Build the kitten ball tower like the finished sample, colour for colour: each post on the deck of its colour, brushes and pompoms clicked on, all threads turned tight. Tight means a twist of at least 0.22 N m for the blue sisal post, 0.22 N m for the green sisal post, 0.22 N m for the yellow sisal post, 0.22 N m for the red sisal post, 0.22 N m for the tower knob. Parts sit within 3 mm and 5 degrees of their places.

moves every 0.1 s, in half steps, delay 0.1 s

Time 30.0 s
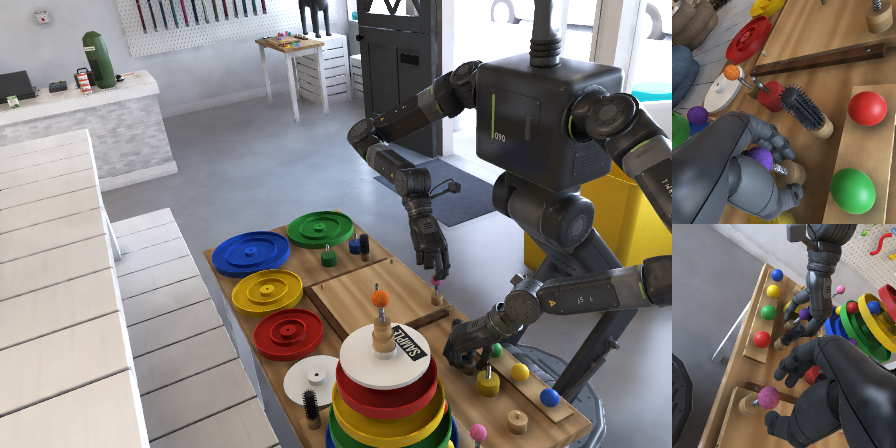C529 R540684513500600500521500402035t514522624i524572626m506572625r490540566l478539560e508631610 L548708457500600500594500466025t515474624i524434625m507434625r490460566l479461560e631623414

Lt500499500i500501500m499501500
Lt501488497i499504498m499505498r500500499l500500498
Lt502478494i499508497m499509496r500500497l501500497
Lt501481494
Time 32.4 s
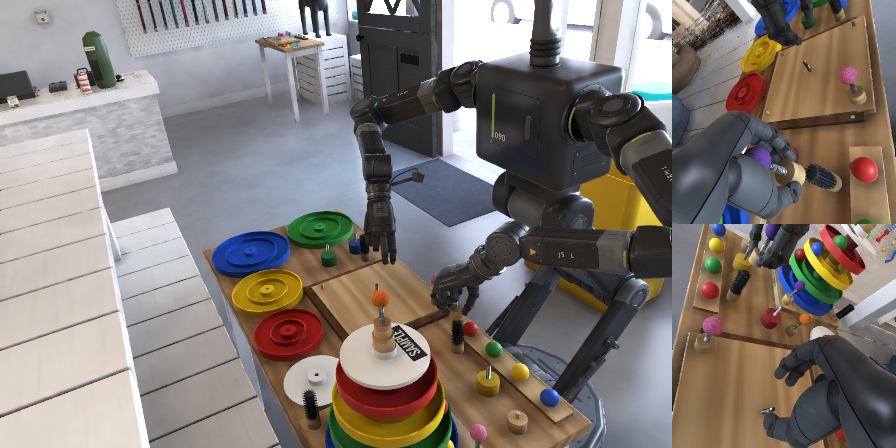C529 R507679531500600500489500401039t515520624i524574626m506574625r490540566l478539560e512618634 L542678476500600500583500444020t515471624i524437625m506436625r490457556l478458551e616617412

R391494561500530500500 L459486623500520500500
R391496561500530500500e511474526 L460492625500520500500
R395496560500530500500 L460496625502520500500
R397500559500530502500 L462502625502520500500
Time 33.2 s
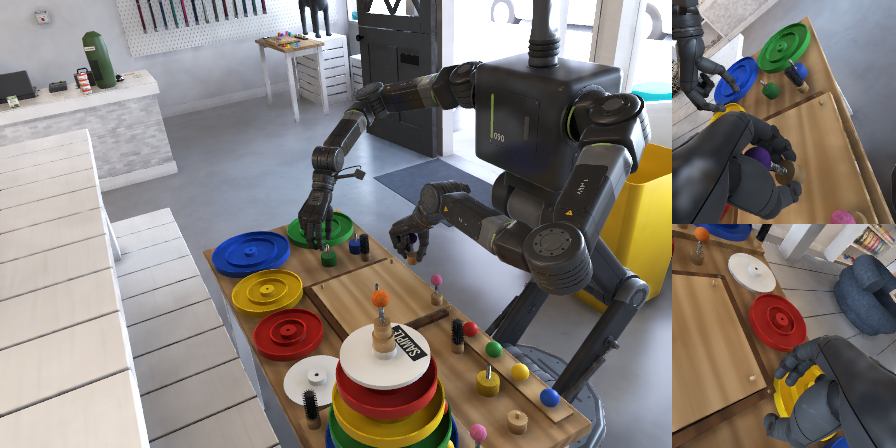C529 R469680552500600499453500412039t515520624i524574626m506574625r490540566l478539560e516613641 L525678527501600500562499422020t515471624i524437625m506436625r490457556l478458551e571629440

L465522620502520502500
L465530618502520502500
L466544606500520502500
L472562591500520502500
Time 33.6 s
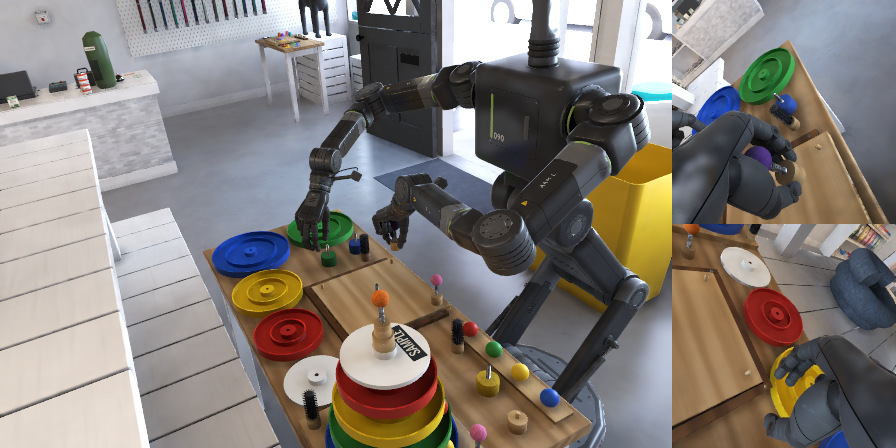C529 R468681553500600499453500412039t515520624i524574626m506574625r490540566l478539560e515613641 L518682549501600500552500414020t515471624i524438625m506436625r490457556l478458551e561632456

L481568562502516502500e496540580
L493558530502512502500e513542548
L499538506e514530522
L502518498
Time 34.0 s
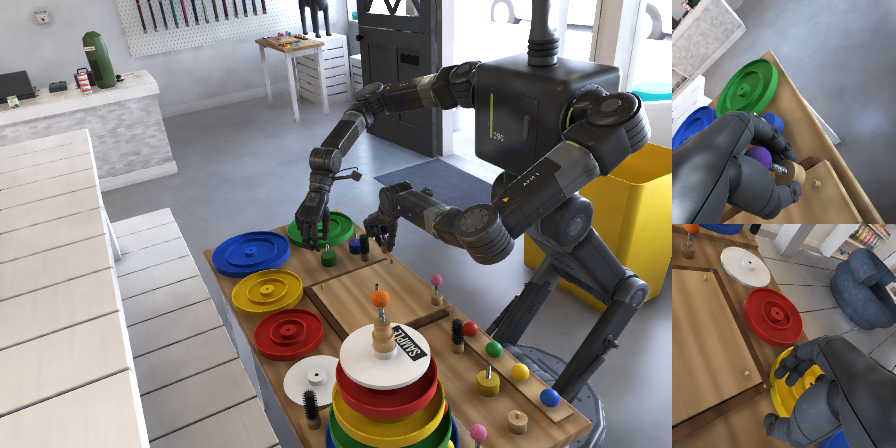C529 R468681553500600499453499412039t515520624i524574626m506574625r490540566l478539560e515613640 L513696563500600500541500409020t515471624i524438625m506436625r490457556l478458551e559639473

L502504498500500500500
hold
Lt503475492
hold
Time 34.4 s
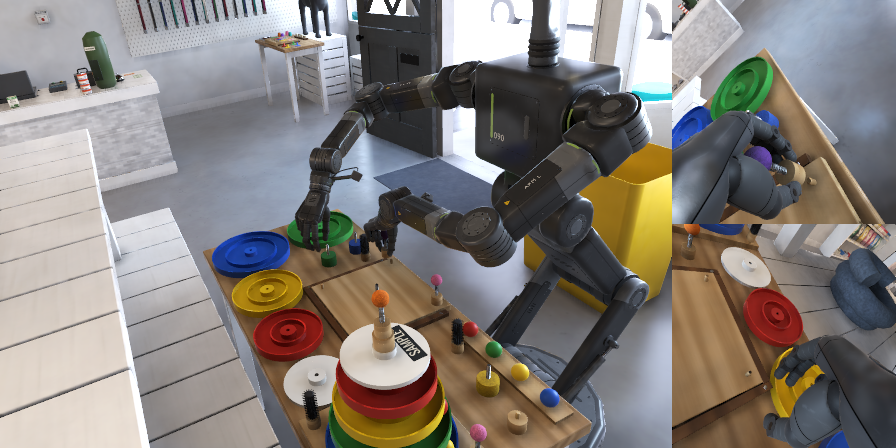C529 R468681553500600499453500412039t515520624i524574626m506574625r490540566l478539560e515613640 L513697563500600500540500409020t515471624i524438625m506436625r490457556l478458551e559640473

hold
R504496497 L504496497
R505496495 L506496497
hold
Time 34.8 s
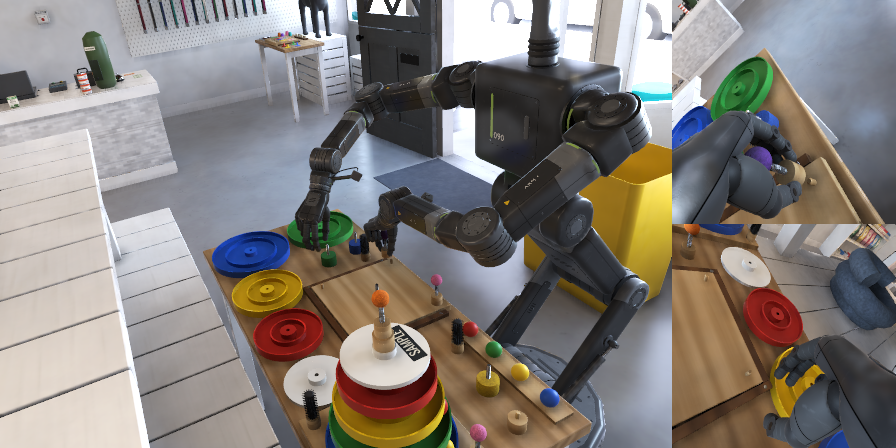C529 R468681553500600499453500412039t515520624i524574626m506574625r490540566l478539560e515613640 L514697563500600500540500409020t515471624i524438625m506436625r490457556l478458551e560640472

hold
hold
L504498497
L508500497
L511502496
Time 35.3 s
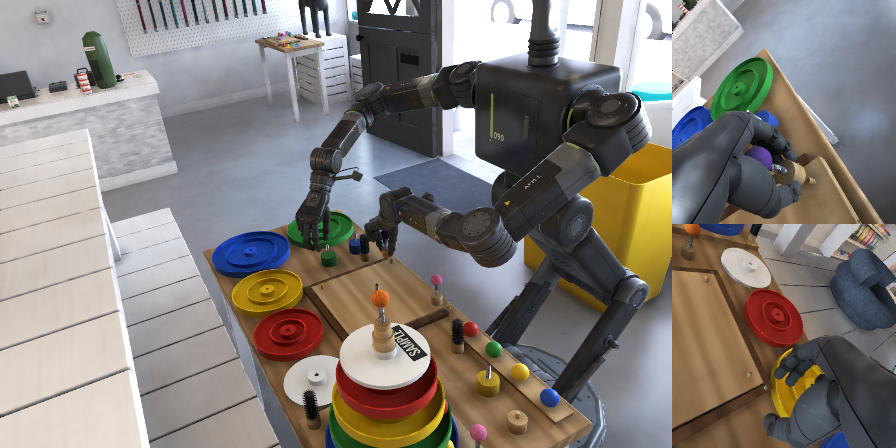C529 R468680552500600499453500412039t515520624i524574626m506574625r490540566l478539560e515613640 L514697563500600500541500409020t515471624i524438625m506436625r490457556l478458551e560640472

L513502496
L513502494
L513502494
L509504496
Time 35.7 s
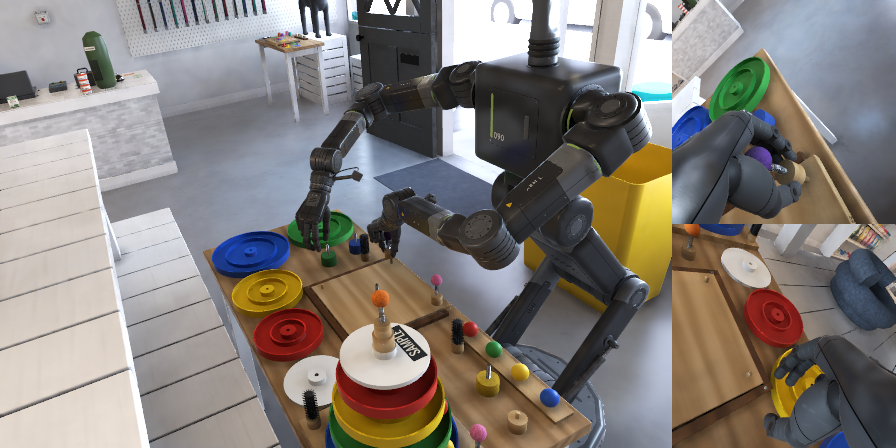C529 R468680552500600499453500412039t515520624i524574626m506574625r490540566l478539560e515613640 L516698562500600500541500409020t515471624i524438625m506436625r490457556l478458551e561641470

L506506499
L502510500
L502510500
L502510500
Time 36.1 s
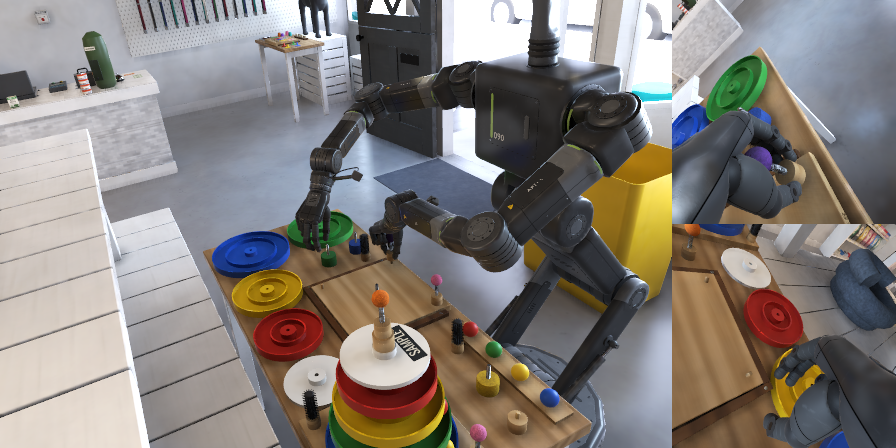C529 R468680552500600499453500412039t515520624i524574626m506574625r490540566l478539560e515613640 L517700562500600500541500409020t515471624i524438625m506436625r490457556l478458551e562642471

L502510500t504475491
L502510498
L502510498
hold
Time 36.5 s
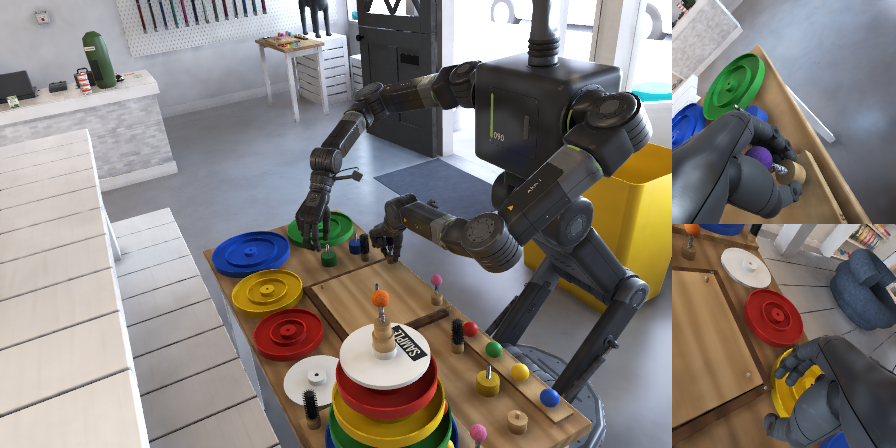C529 R468680552500600499453500412039t515520624i524574626m506574625r490540566l478539560e515613640 L517702562500600500541500409020t516471624i524437625m506436625r490457556l478458551e562643471

hold
hold
L502504500t503472489i497515494m499514494
L502508500t504467486i496518493m499517493
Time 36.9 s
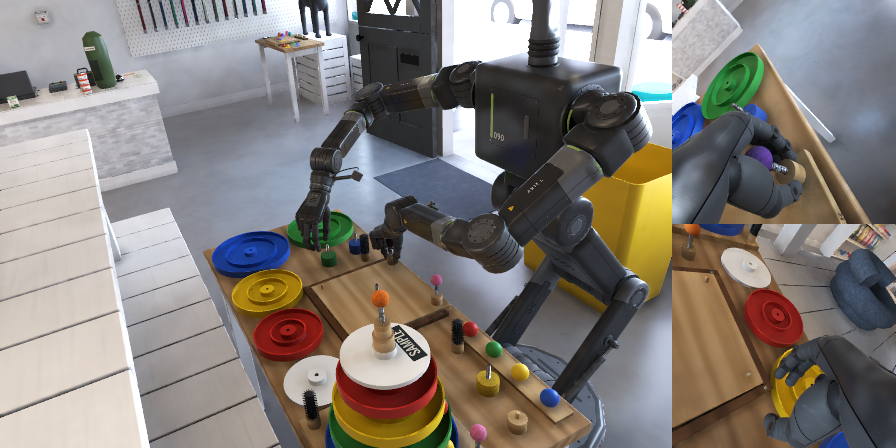C529 R468680552500600499453500412039t515520624i524574626m506574625r490540566l478539560e515613640 L517703562500600500541500409019t516471624i524437625m506436625r490457556l478458551e562643471

L502512500t504466485m499517492
L502514498
L502514498t503465485m500516493
hold
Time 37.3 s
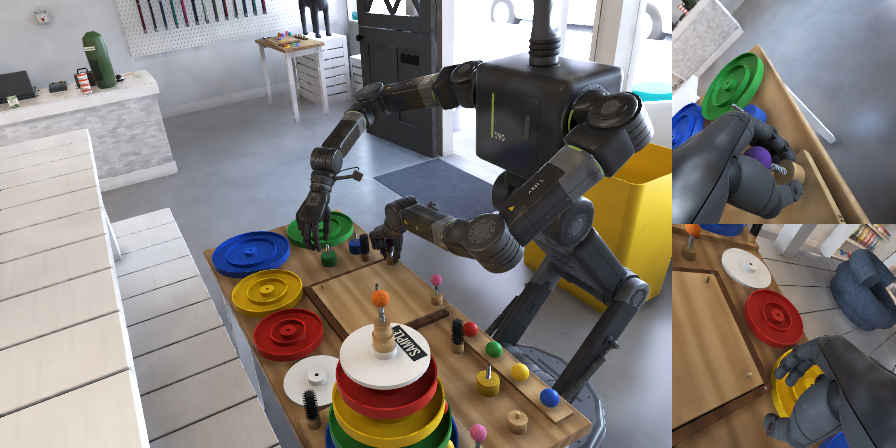C529 R469680552500600499453499412039t515520624i524574626m506574625r490540566l478539560e515613640 L517703562500600501540500409019t517471624i522438625m506437625r490457556l478458551e562643472

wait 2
L503518495
L503522495e511516506
Le511518506
hold
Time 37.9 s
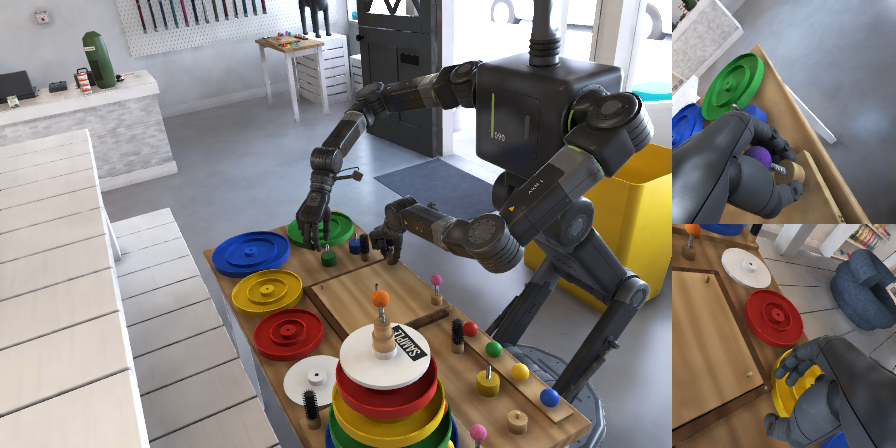C529 R469680552500600499453499412039t515520624i524574626m506574625r490540566l478539560e515613640 L517704562500600501540501409019t517471624i522438625m506437624r490457556l478458551e563644472

hold
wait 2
L503524495
hold
L503524495
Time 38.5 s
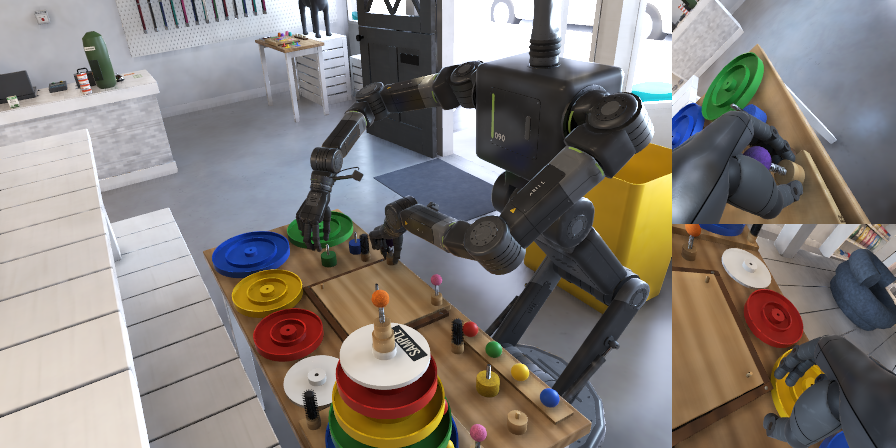C529 R469680552500600499453499412039t515520624i524574626m506574625r490540566l478539560e515613640 L517704562500600501540501409019t517471624i522438625m506437624r490457556l478458551e563645473

hold
L501512494t500467485i499514495m499516493
hold
hold
L501506494t499483494i499507497m500508497
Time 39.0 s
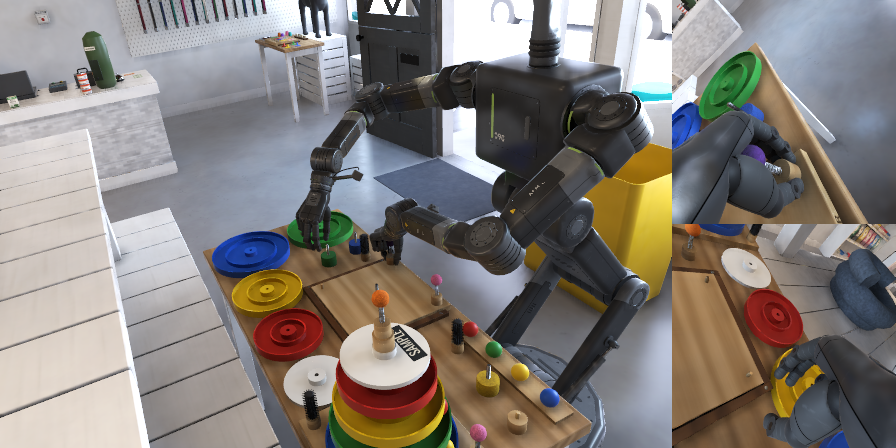C529 R469680552500600499453499412039t515520624i524574626m506574625r490540566l478539560e515613640 L517705562500600501540501408016t519470624i523440624m506438624r490457556l478458551e564645473

L501500494t500501500i499500500m501500500
L501498496t500501500i499499500m500499500
L501496496t500501500i500499500m500499500
L501486496t500501500i500499500m500499500
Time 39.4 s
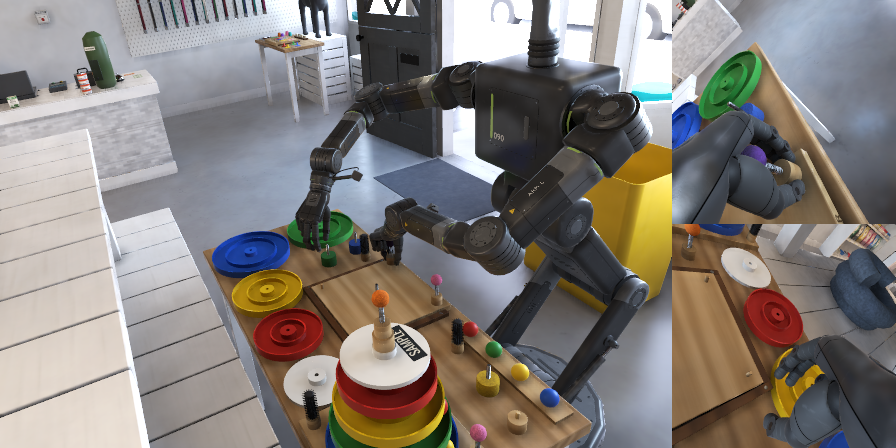C529 R468680553500600499453499412039t515520624i524574626m506574625r490540566l478539560e515613640 L517705562500600500540500409021t519472624i522437625m506436624r490457556l478458551e564645472

L501474496t500502500i500498500m500498500
L501464496t500503500i499498500m500498500
L504464497
L502476500t500501500m500500499
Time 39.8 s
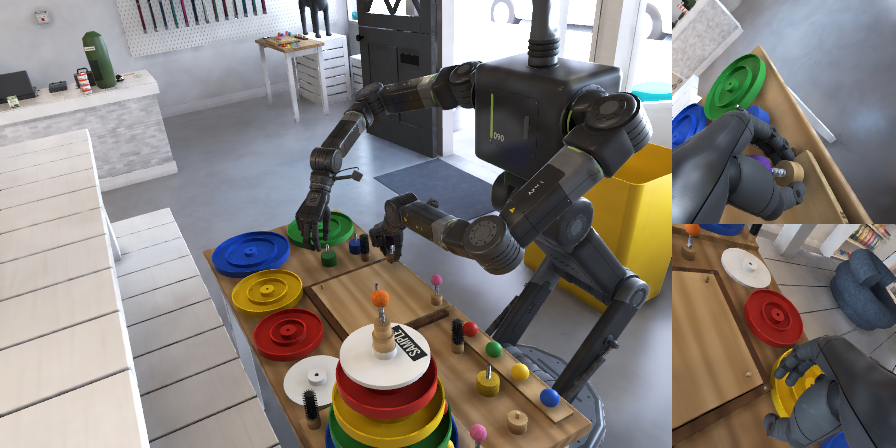C529 R468680552500600499453500412039t515520624i524574626m506574625r490540566l478539560e515613640 L517700561500600500541500409026t519475624i522435625m506433625r490457556l478458551e563644471

Li500501500m500501500
L502498500t498500500i501499500m500500501r500502504l500502504
Lt497500500i501498500m500499501l500501503
Lt497500500i501498500m500498500r500502507l501502506
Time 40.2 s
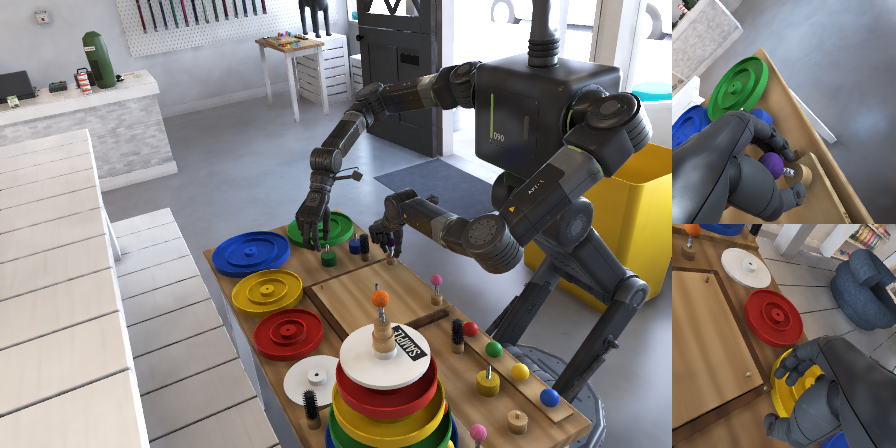C529 R468680552500600499453499412039t515520624i524574626m506574625r490540566l478539560e515613640 L517698561500600500541500409026t518475624i522434625m506433625r490458558l478460553e562643470

Li501498500r500501504l501501504
Lt499500500m500499500r500500504l500500503
Lr500500502l500500502
Lr500500502
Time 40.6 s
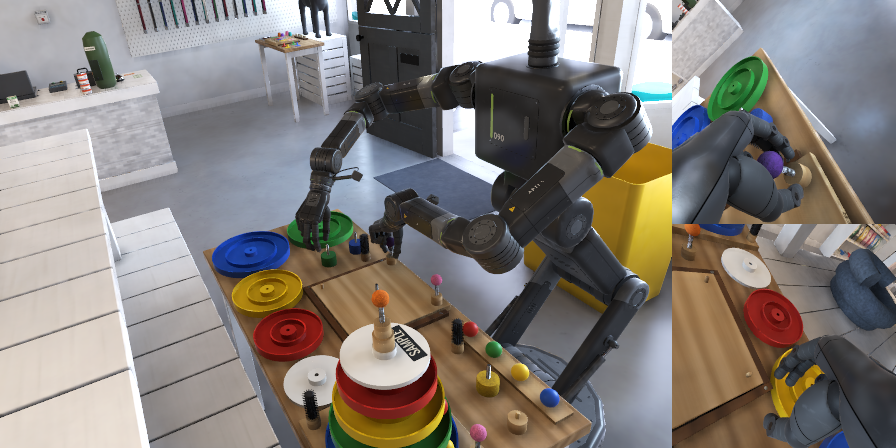C529 R468680552500600499453500412039t515520624i524574626m506574625r490540566l478539560e515613640 L517698561500600500541500409028t516475624i524432625m506432625r490459564l478461558e562643470

hold
Lr500501502l501500501
hold
hold
